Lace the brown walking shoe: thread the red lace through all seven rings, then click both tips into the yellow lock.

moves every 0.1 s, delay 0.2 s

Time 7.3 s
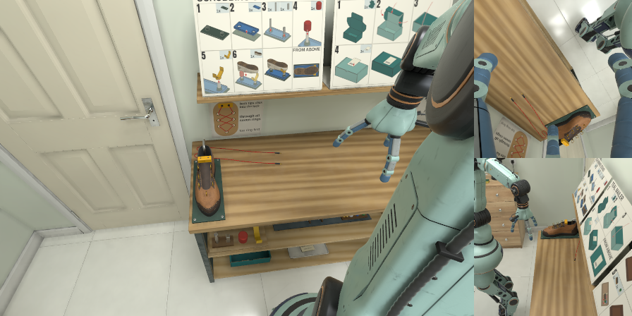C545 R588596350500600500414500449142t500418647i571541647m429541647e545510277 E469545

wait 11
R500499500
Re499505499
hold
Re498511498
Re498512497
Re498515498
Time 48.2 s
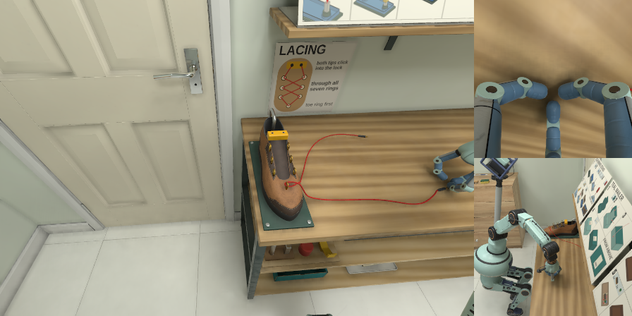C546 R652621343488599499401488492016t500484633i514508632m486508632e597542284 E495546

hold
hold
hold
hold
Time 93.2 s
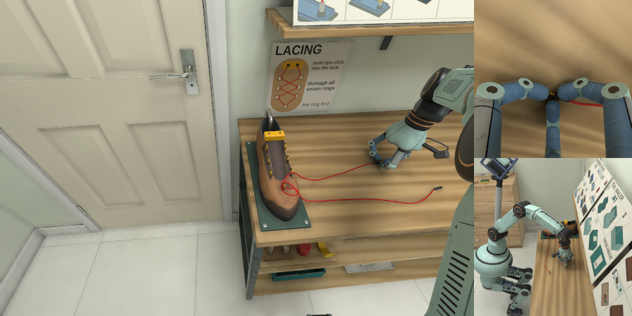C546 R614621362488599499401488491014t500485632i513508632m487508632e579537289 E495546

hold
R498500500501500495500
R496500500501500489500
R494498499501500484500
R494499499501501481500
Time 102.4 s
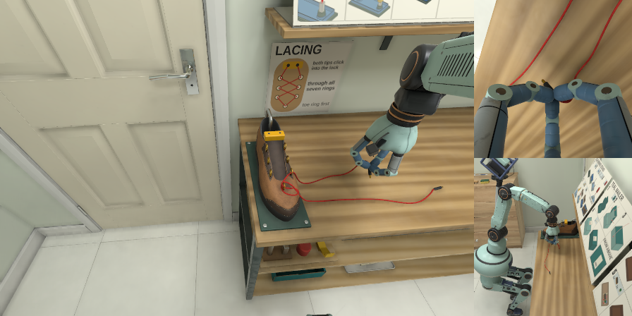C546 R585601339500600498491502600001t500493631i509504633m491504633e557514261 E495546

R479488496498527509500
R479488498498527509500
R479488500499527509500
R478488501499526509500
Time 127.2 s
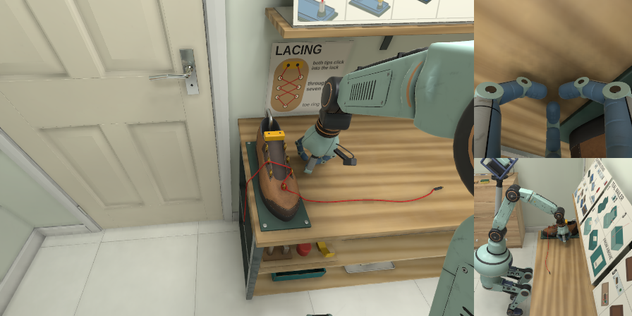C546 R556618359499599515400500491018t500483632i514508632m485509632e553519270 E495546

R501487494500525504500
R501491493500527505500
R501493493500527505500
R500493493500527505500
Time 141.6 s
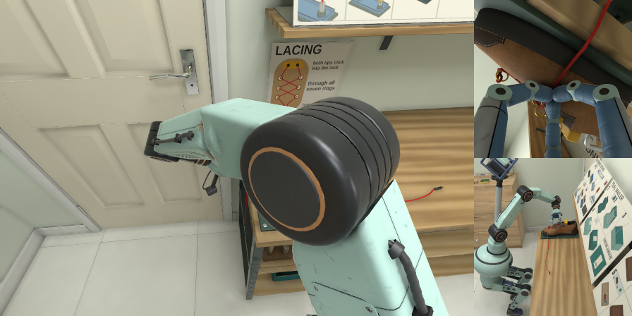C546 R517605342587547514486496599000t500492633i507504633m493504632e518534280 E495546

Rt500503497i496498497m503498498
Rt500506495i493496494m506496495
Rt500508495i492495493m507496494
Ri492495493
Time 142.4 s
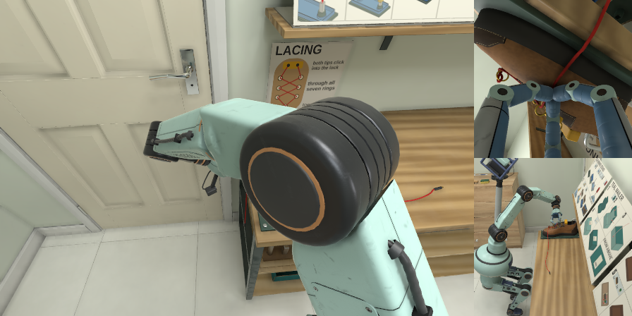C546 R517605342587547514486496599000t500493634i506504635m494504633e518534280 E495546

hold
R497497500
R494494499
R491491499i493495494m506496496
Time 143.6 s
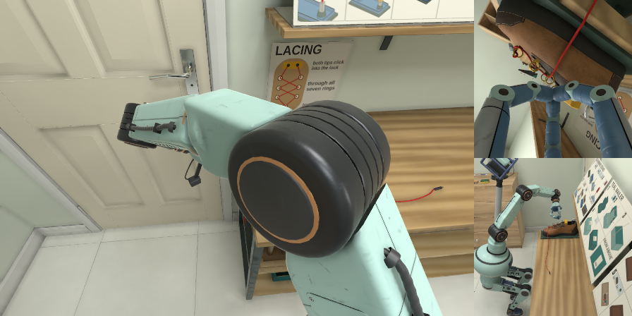C546 R508593341587547514486496599000t500494634i506503635m494504634e515534278 E495546

Ri493496494m506496496
hold
hold
Rt500504497i495497496m504498497
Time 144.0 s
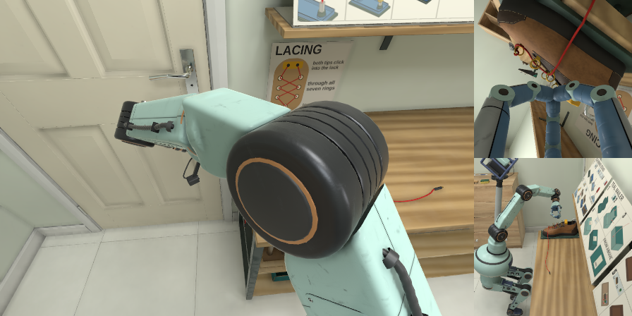C546 R508592341587547514486496599000t500494634i506504635m494504634e515534278 E495546

Ri496497496
Rt500503497
Rt500502497i497498496m502499497
Rt500496498i502501497m498501498
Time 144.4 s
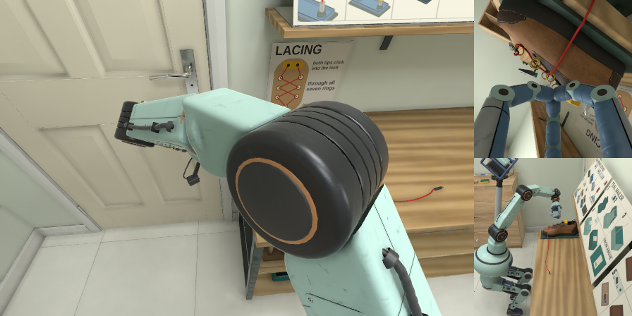C546 R508592341587547514486496599000t500494634i506504635m494504634e515534278 E495546

Rt500491499i507504498m493504499
Rt500491500i508505499m492504500
Ri506504500
Rm497502501
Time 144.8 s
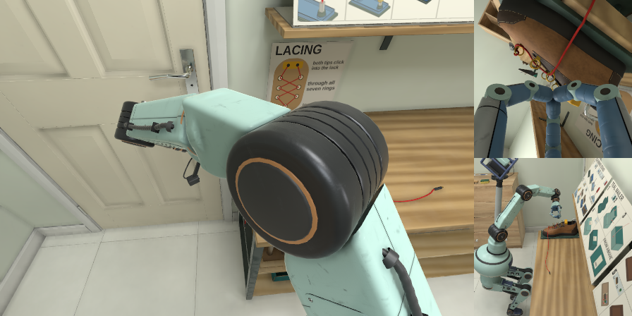C546 R508592341587547514486496599004t500490632i508505632m492505632e515534278 E495546

hold
Ri500499500m500499500
Rm500499500
hold
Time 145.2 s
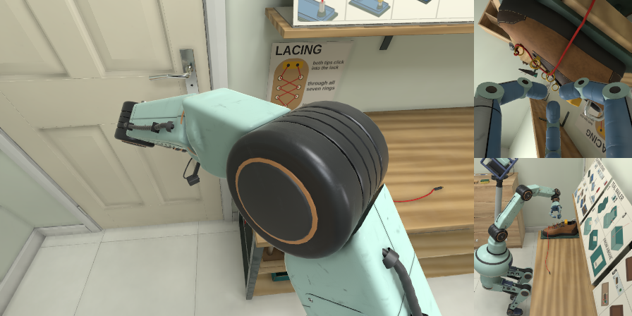C546 R508592341587547514486496599017t500484633i514509632m486509633e515534278 E495546

Rt500501500
hold
hold
R504507500
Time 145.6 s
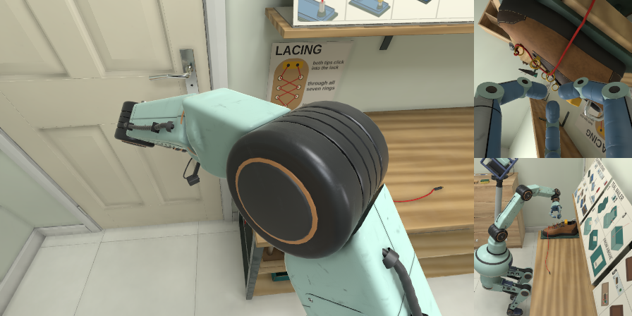C546 R508592341587547514486496599016t500484633i514508632m486508633e515534278 E495546

R509519501499500499500
R509520502
R504510501
hold
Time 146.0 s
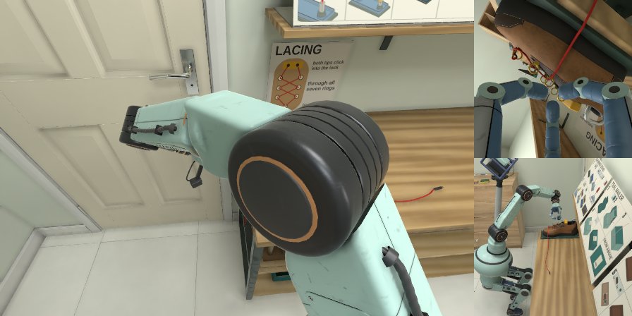C546 R510596341588546513487497599016t500484633i514508632m486508633e515534279 E495546

hold
R501501500
R508504501503502501500
R514507501505503501500
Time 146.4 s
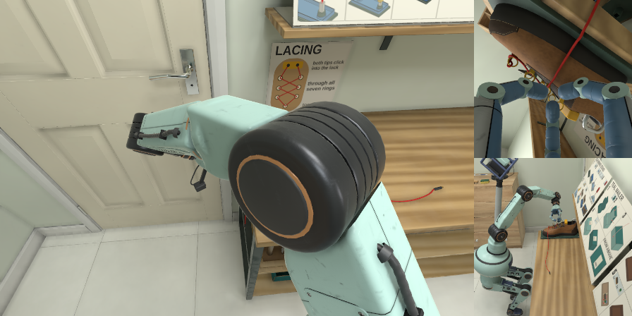C546 R511599341588546513486497599016t500484633i514508632m486508633e516535279 E495546

R514507501503502501500
R511506501
R506503501
hold
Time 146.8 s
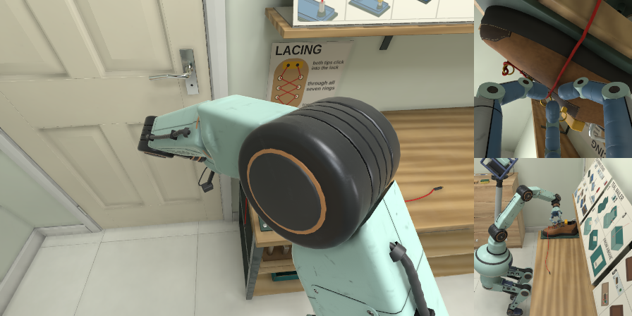C546 R516602341588546513489493599016t500484633i514508632m486508633e518534280 E495546

hold
R500500500
R501501500
R503502501
R504502501
R504501500
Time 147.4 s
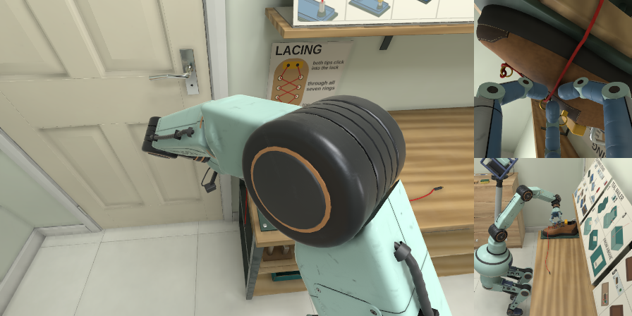C546 R517602342588547513489493599016t500484633i514508632m486508633e519533280 E495546

R503502500
R503502500
R500500500
hold
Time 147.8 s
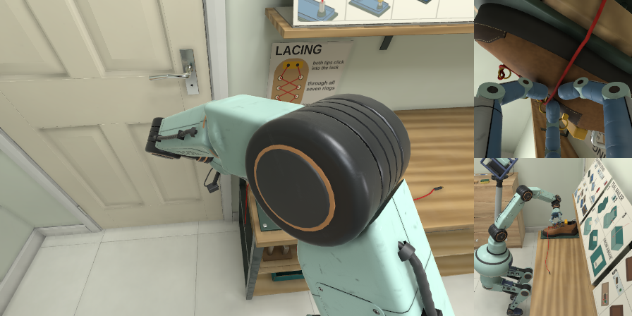C546 R518603342588547513489493599015t500484633i514508632m486508632e519533280 E495546

hold
hold
hold
hold
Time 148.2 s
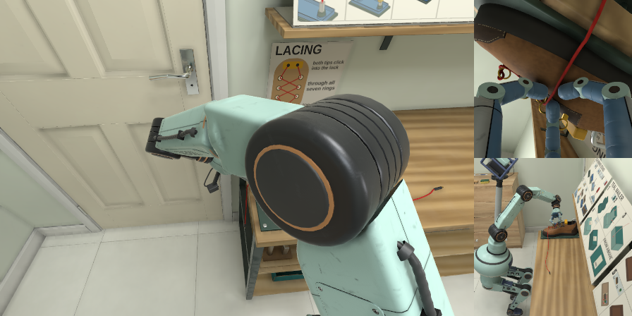C546 R518603342588547513489493599015t500484633i514508632m486508632e519533280 E495546

Rt500501500m501500501
Rt500505499i496498500m504498500
Rt500505500
Rt500505500i496498500m504497500
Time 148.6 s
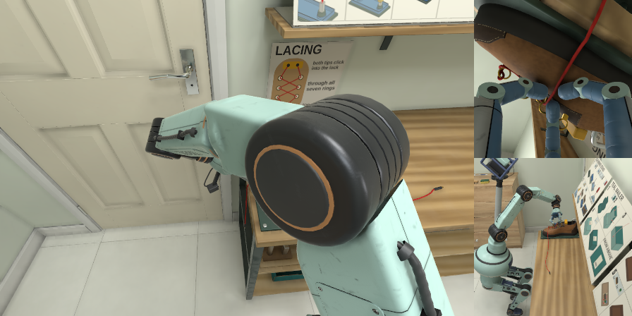C546 R518603342588547513489493599015t500485633i514508632m486508632e519533280 E495546

Rt500504500i496498500m504498500
Rt500505500i496498500m504498500
Rt500505500i496498500m505498500
Rt500505500i496498500m505498500
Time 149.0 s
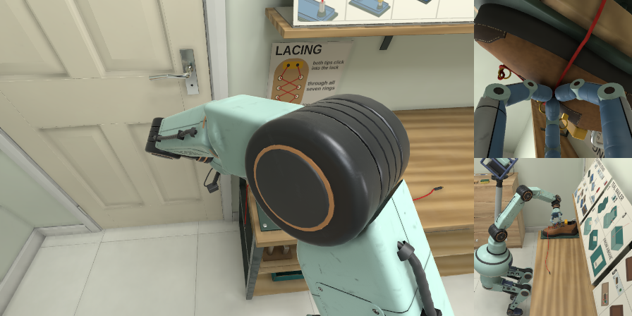C546 R518603342588547513489493599005t500490633i510506632m490505633e519533280 E495546

Rt500506499i496498500
Rt500501499i495497500m506497499
Rm502499498
R502501501i494496499m502499498
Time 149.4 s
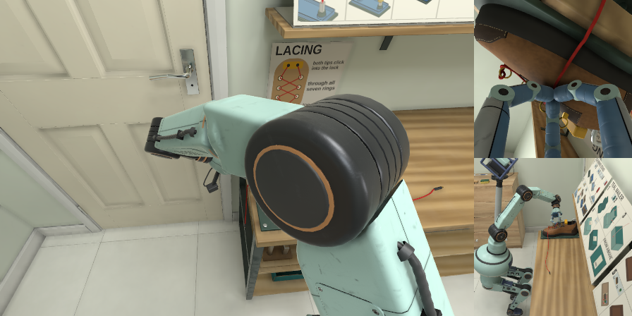C546 R518603342588547513489493599000t500494634i508505633m492505634e519533280 E495546

R502501500t500503498i498499498m504499498
R501500500t500505497i495497496m507497496
Rt500507495i493496494m509496494
hold
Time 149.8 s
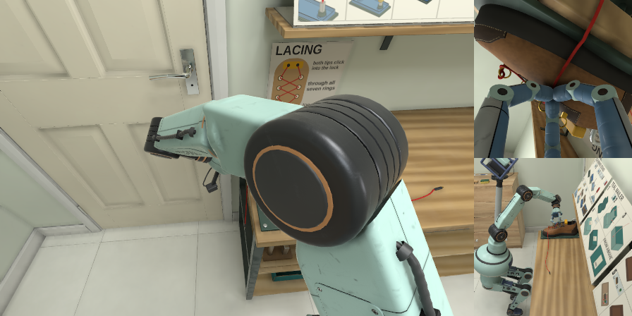C546 R518603342588547513489493599000t500493634i506504634m492504634e519533280 E495546

hold
hold
R497497499
R494494499
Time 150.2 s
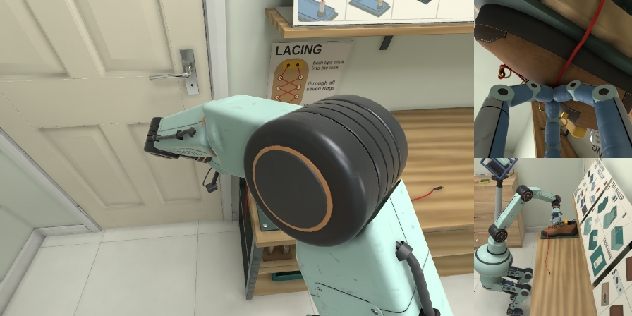C546 R518603342588547513489493599000t500493634i507504634m492504634e519533280 E495546

R491490499t500506496i494496495m507496495
R489488498
R487483498m508496495
R486480498
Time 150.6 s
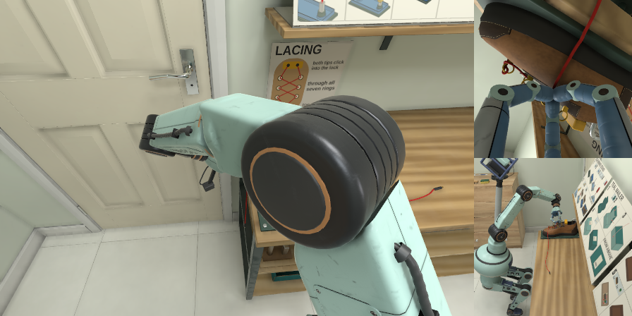C546 R515600341587547513489493599000t500493634i507504634m492504634e518533279 E495546

R487481498i493496495m508496494
R490486499t500506496
R496492500i493496495
R499497500
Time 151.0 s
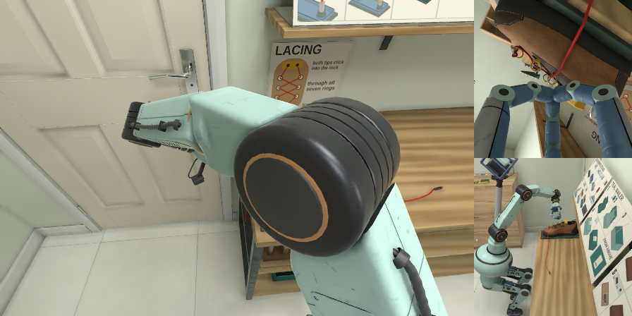C546 R510592341587547513489493599000t500494634i506504633m494503633e517533278 E495546

hold
hold
hold
Rt500505496i495496496m506497496
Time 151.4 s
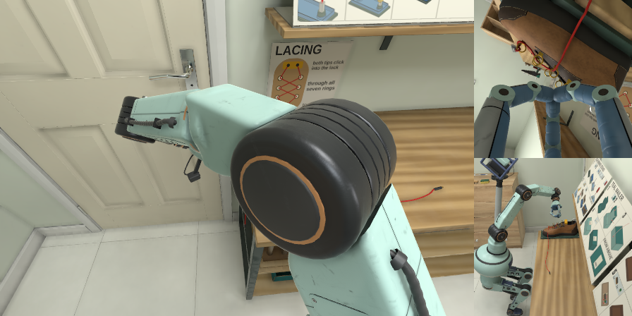C546 R509590340588547513489493599000t500494634i506504633m494504633e516533278 E495546

Rt500503497i496497497m504498497
hold
Rt500502497i497498497m503499497
Rt500498498i501500498m499501498
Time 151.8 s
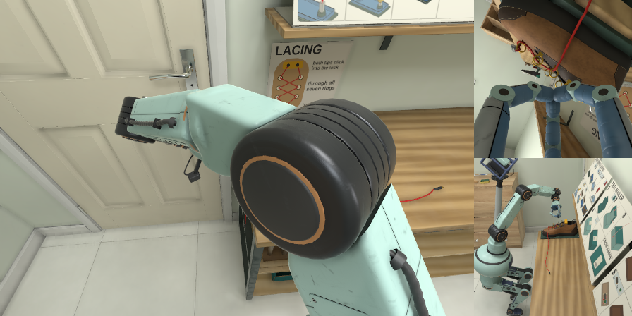C546 R509590340588547513489493599000t500494634i506504633m494504633e516533278 E495546

Rt500492499i506503499m494504499
Rt500490500i508505500m492505500
hold
Rt500497500i504502501
